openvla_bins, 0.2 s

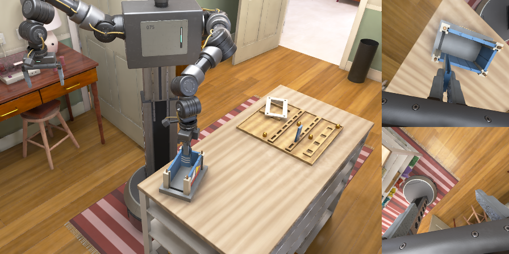R -571 -173 1344, -3 79 61, -98 10 -19, 110. L -16 94 1359, -4 80 61, 29 -57 77, 8. Base. Camera 1141, 3 -79 -61

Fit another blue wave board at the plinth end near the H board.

127 128 128 128 128 128 255 127 128 128 128 129 128 1 128 128 114
